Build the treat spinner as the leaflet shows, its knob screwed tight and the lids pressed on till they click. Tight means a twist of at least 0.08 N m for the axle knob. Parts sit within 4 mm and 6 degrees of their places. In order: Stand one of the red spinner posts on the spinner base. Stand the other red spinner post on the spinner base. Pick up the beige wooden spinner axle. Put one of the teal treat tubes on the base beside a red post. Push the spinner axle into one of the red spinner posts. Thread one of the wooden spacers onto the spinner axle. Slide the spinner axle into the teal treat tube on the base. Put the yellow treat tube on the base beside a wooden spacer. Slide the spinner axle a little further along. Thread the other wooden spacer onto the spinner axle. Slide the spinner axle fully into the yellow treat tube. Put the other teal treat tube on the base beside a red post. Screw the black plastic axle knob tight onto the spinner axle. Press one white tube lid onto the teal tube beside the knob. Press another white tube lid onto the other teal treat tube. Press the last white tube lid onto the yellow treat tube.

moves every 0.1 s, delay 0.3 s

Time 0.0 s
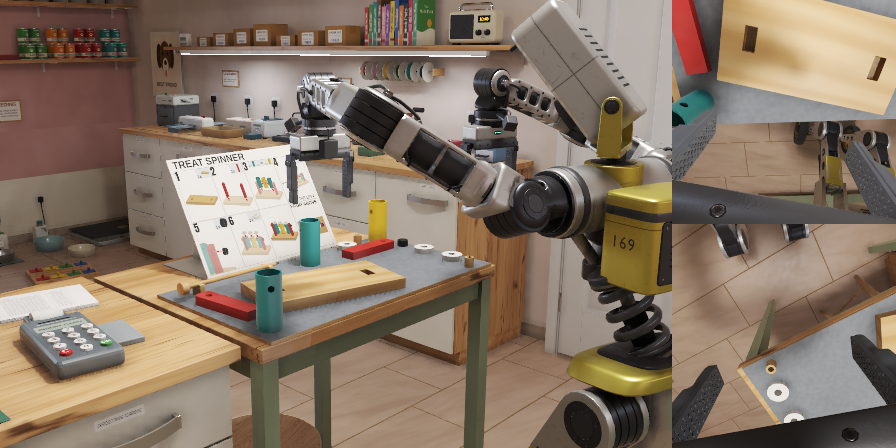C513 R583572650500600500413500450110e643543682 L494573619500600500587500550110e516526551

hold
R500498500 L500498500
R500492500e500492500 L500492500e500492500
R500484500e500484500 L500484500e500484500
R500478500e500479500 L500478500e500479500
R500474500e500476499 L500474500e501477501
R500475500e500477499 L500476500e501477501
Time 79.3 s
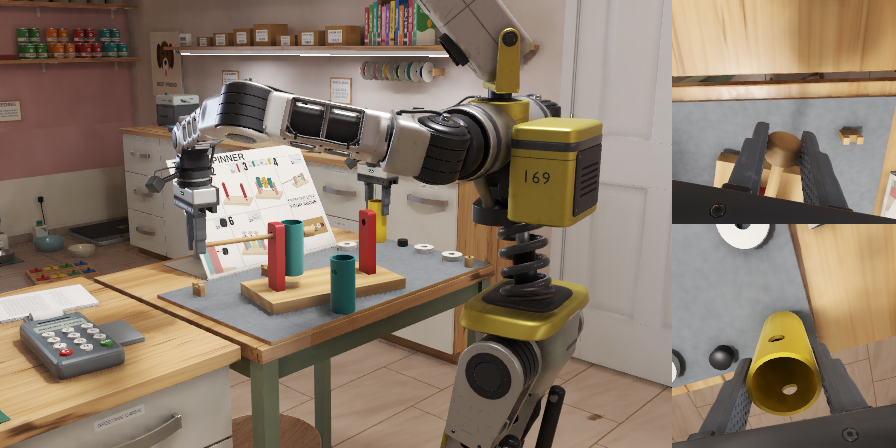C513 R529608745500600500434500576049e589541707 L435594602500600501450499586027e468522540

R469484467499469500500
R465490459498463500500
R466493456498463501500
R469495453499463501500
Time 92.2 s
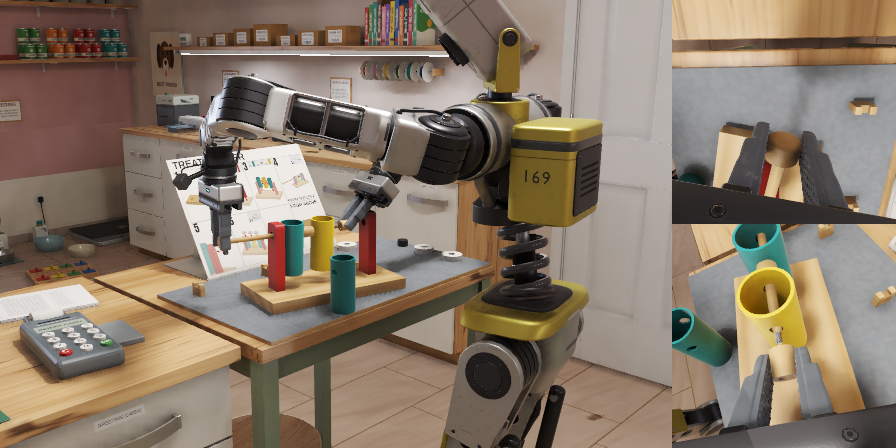C513 R506593645439570464449500586020e595539708 L445594609500600500449500586027e468520542

R493500496 L504501503
R492500495 L505501503
R492500494 L505500503
R495500496
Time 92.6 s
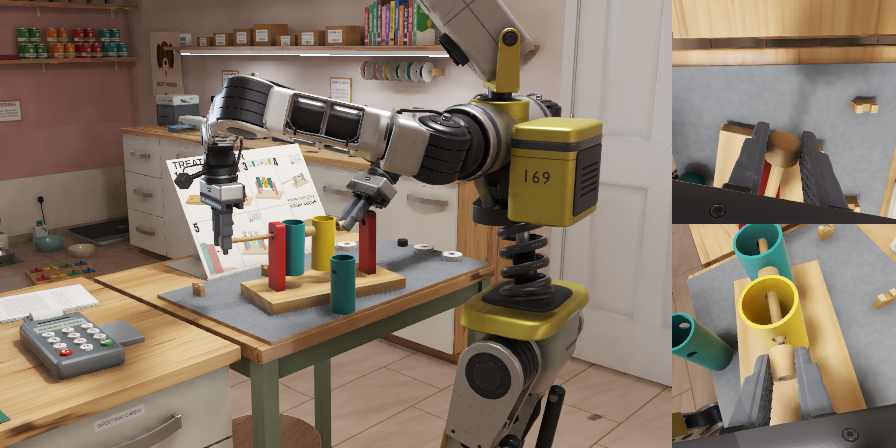C513 R504593643439570464450500586020e593539707 L446594609500600500449500586027e468520543

hold
hold
hold
hold
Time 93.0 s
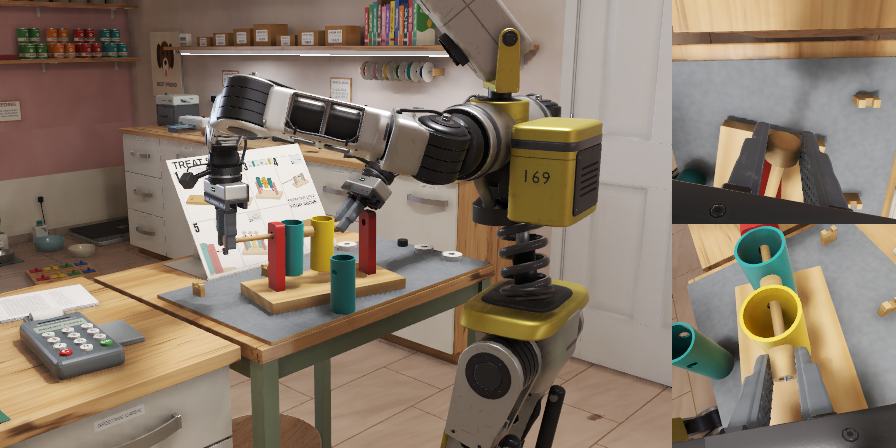C513 R501593641439570464450500586020e589540707 L448594610500600499449500586027e468520544

hold
hold
hold
R500499500501500500518
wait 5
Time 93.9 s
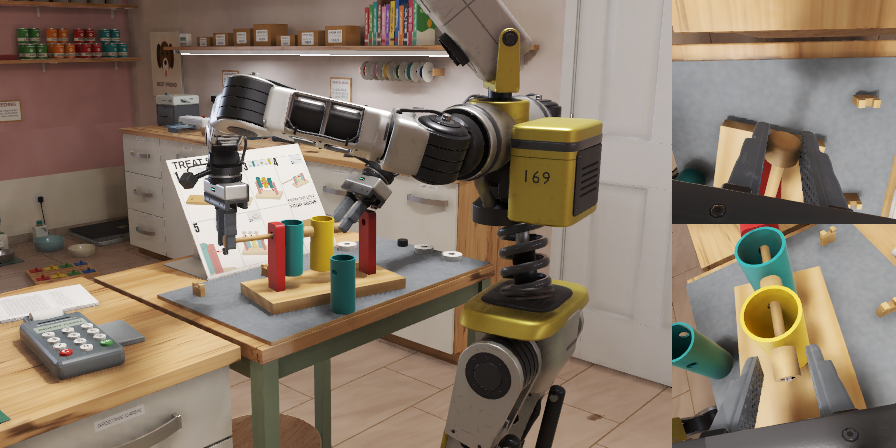C513 R501593641439571465450499586038e589540707 L448594610500600499449500586027e468520544

R509490505
R517480505501499498500e516482503 Le500501500
R517476487505496493500
R512480464510492488532
R505489449512490485500
R500500446511491485500e430474469 L500501500
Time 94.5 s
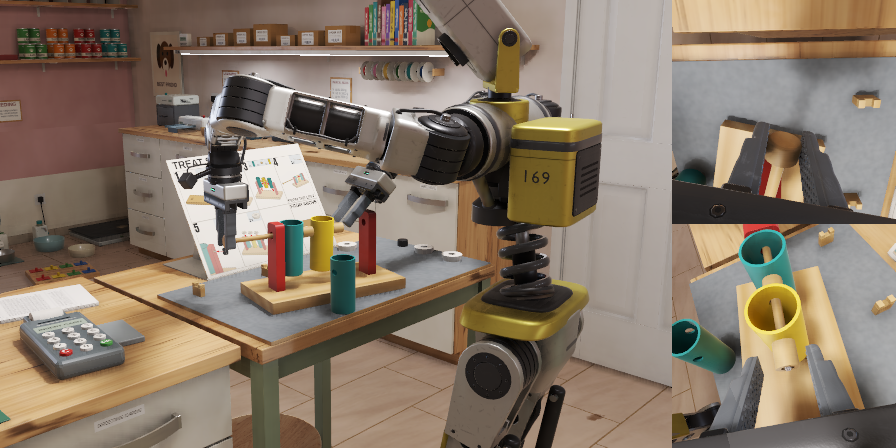C513 R505589643439571465449499586038e593536707 L448594610500600499449500586027e468520544

R498513448510491485500
R497522454509490486500
R498526469507492489500
R500524485505495492500
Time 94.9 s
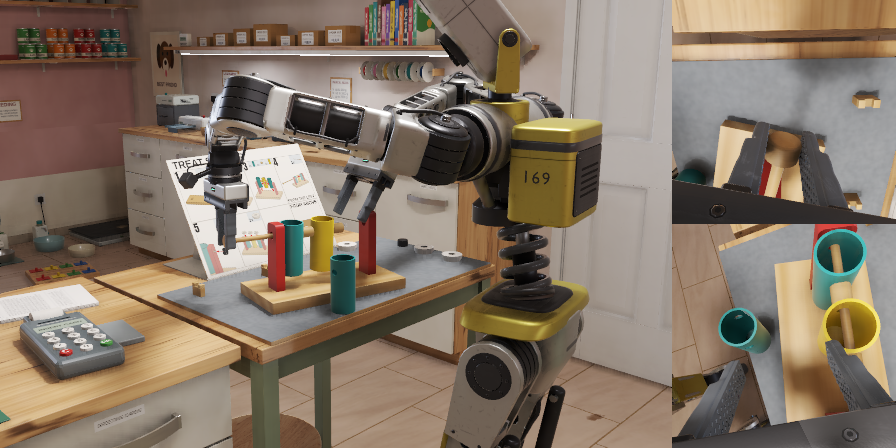C513 R508584624459586471439497579070e571525699 L448594610500600499449500586027e468520544

R501515496502497496500
hold
hold
hold
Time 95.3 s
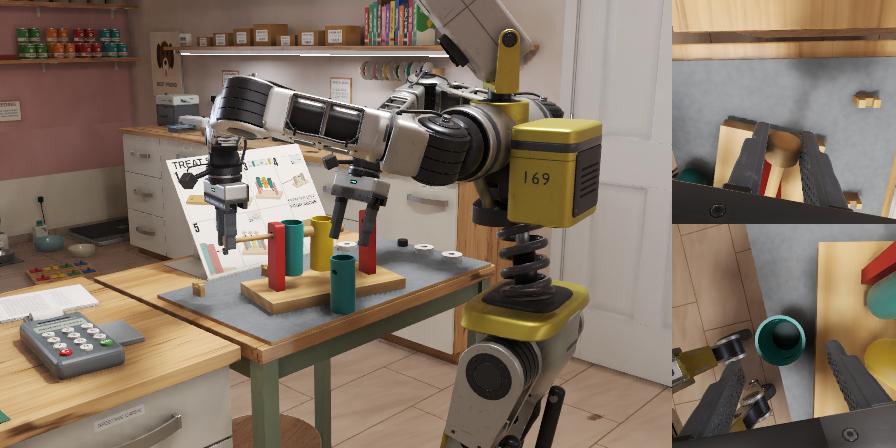C513 R507594610477595478430500571070e552525685 L448594610500600500449500586027e468520544

R497507498500499500500
R495515496500498500500
R494522494500498500500
R494525493500498501500
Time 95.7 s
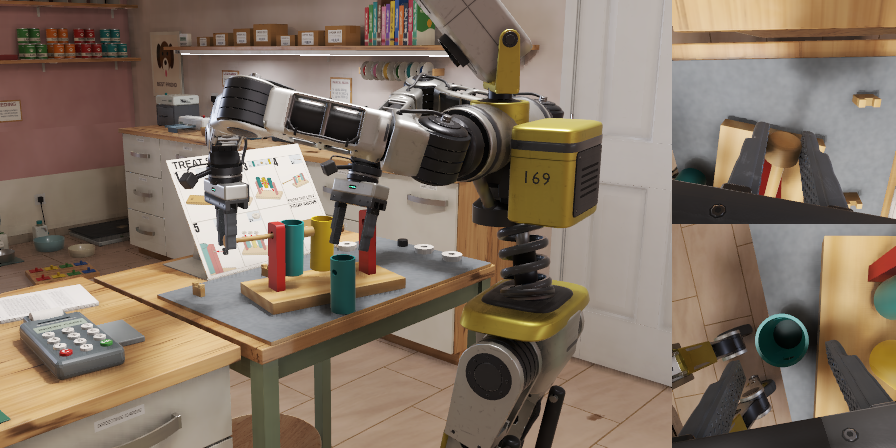C513 R508595610478595478429500570070e551526685 L448594610500600500449500586027e468520544

R495522494
R497515496500499500500
R498508498
hold
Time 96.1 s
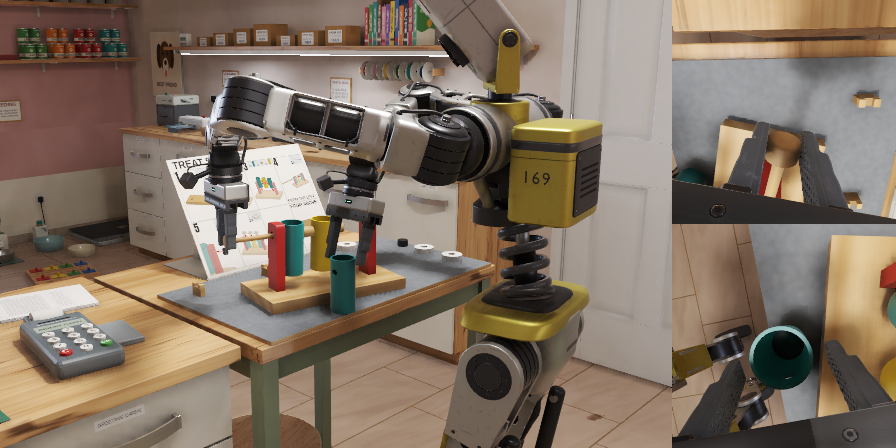C513 R505603608479595477427500568070e548531683 L448594610500600499449500586027e468520544

hold
R500500501500500500495
hold
R500500500500500500495
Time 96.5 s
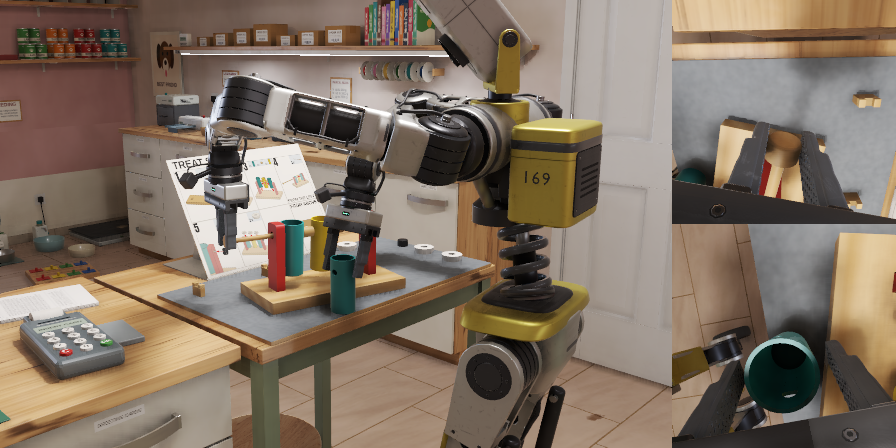C513 R504608607479595477426500568070e547534681 L448594610500600499449500586027e468520544

hold
R500500500500500500495
R500500500
R500500500500500500495
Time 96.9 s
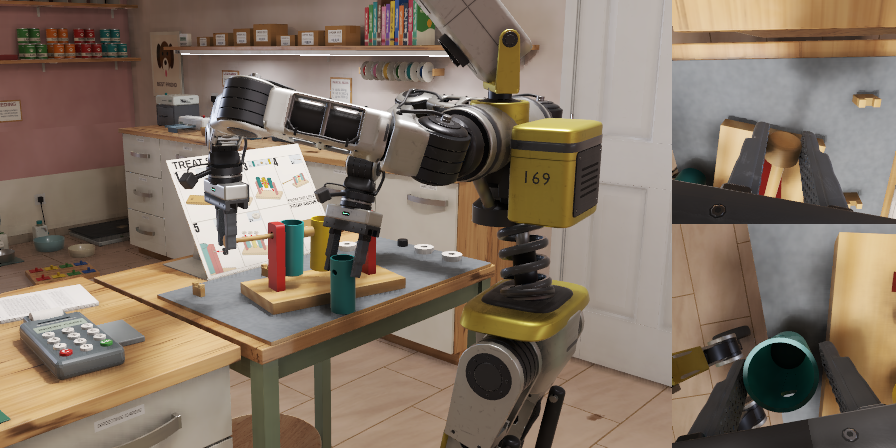C513 R504608607479595477426500568060e547534681 L448594610500600499449500586027e468520544

hold
R500500500500500500495
hold
hold
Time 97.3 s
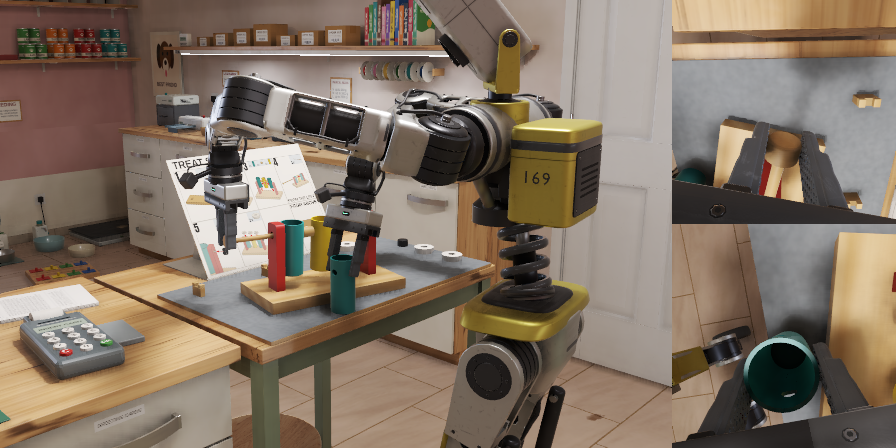C513 R504608607479595477426500568050e547534681 L448594610500600499449500586027e468520544

hold
R500486501500501500495e502487501
R501472504500502500500
R506463514500505500500
R513462527500509500500
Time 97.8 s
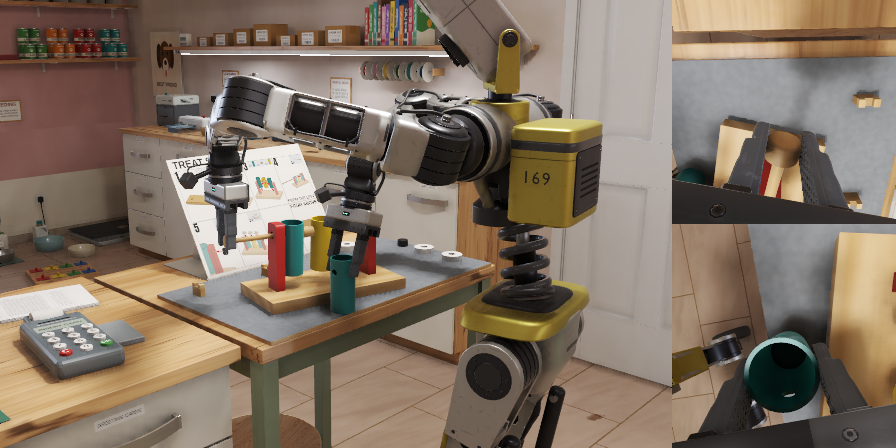C513 R504607607479595477426500568049e547534681 L448594610500600500449500586027e468520544

R518467538500511500500
R520476543500511499500
R521491545500511499500
R520505544501511500500
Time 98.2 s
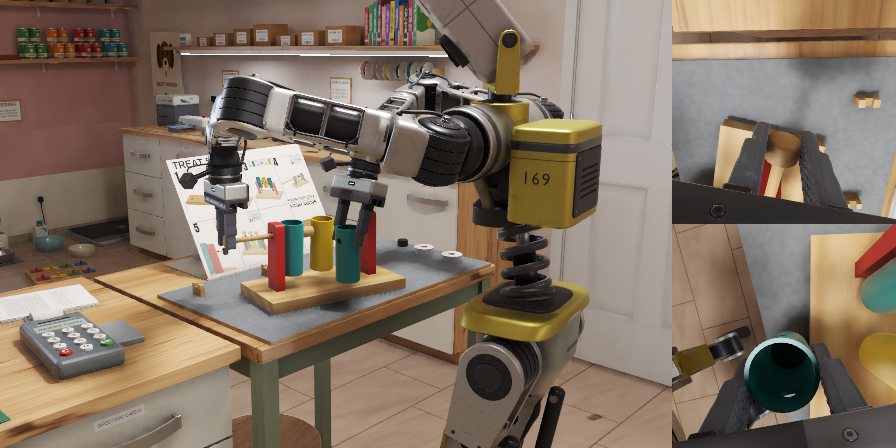C513 R508592615476595479433500575049e553525687 L448594610500600500449500586027e468520544

R514516530500509500500
R507519514500506499500e509507506
R501513504
R500505501
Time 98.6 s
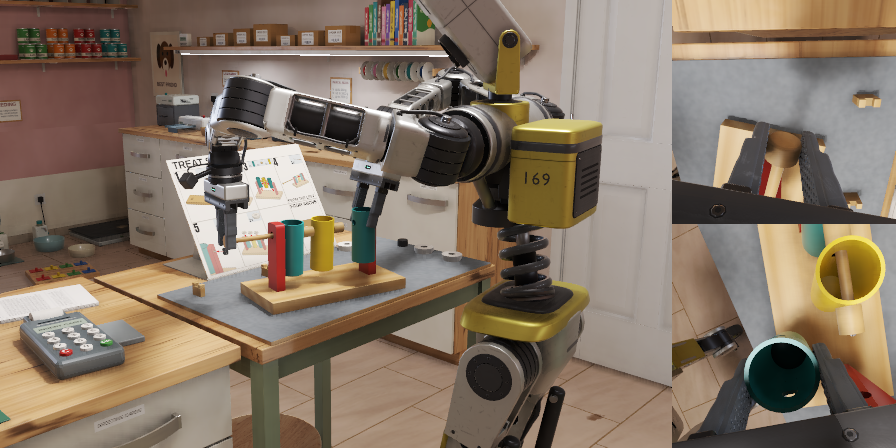C513 R516590634473595483446500584049e571523699 L448594610500600499449500586027e468520544

hold
hold
R497500504 L500500500501501500500
R494500509
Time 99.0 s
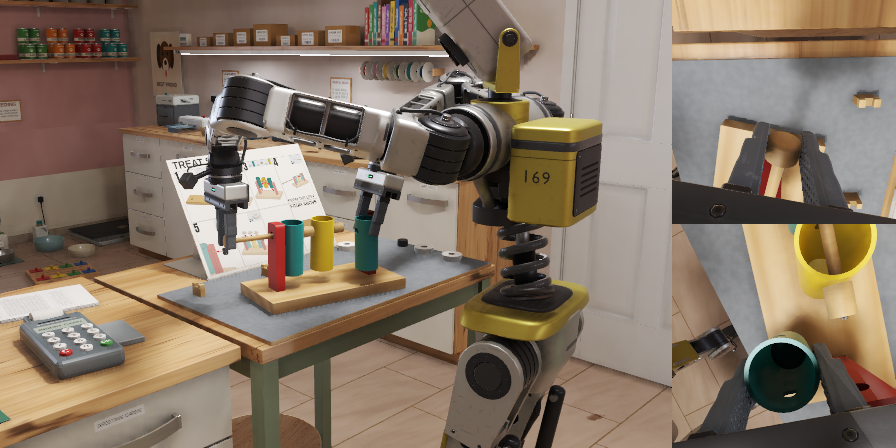C513 R517594636474595484449500586049e573525700 L448594610500600500449500586027e468520544

R492501514 L500500500
R491501517 L500500500
R490500518500501501500
R490500517
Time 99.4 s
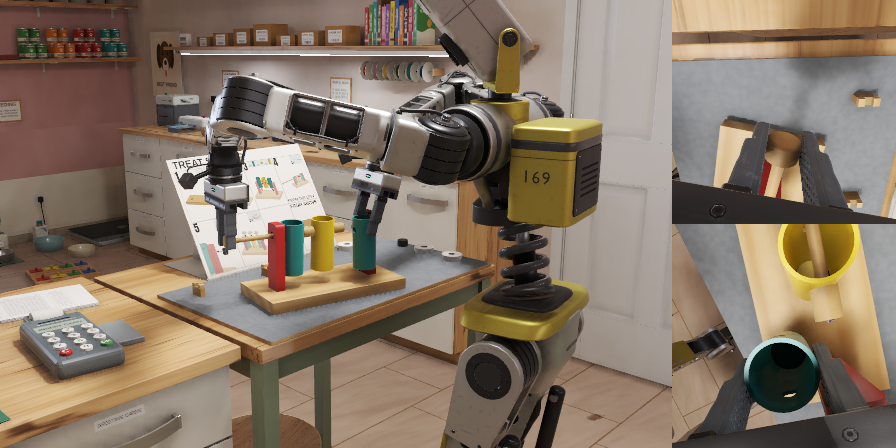C513 R515594638474595484449500586049e574525701 L448595610500600500450500586027e468520543

R492500514
R495500510
R497500504 L503500501
R499500501 L506500503
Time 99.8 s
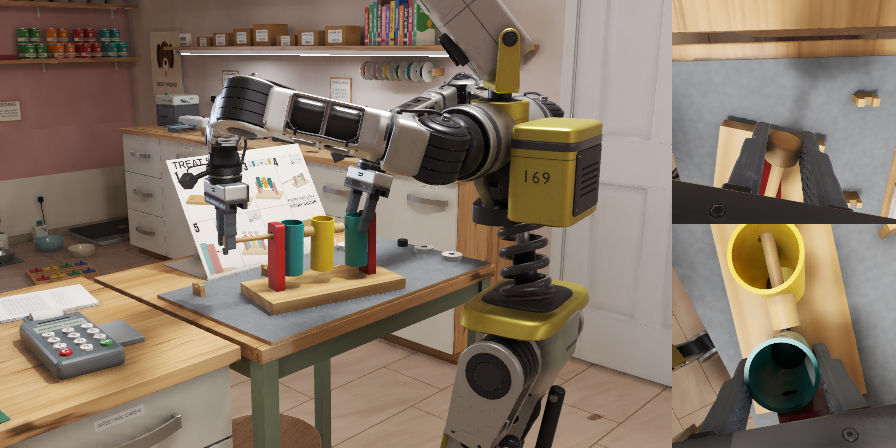C513 R511594645473595484450500586049e577526702 L448594610500600500450500586027e468520543

L509500505
L510500506
R500499500 L511500507
R500498499 L511500507
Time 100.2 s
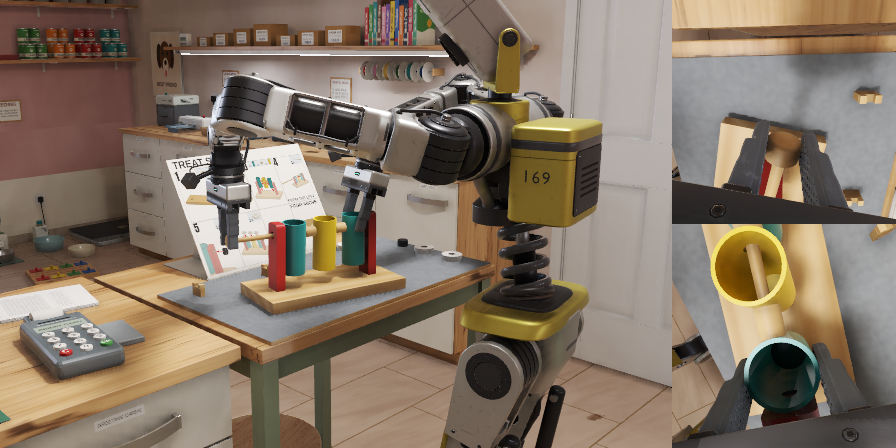C513 R510595647473595484450500586049e578527703 L449594611500600500450500586027e468520543

L511500506
L511500506
L511500506
L511500506
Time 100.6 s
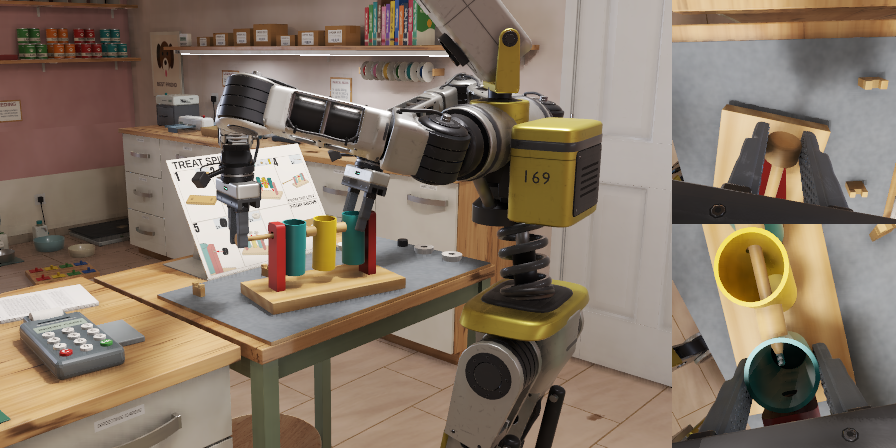C513 R510594647473595484450500587049e578527703 L454594614499600500450500586027e468520545

L510500506e502495506
L511500506
L511500506
L511500507
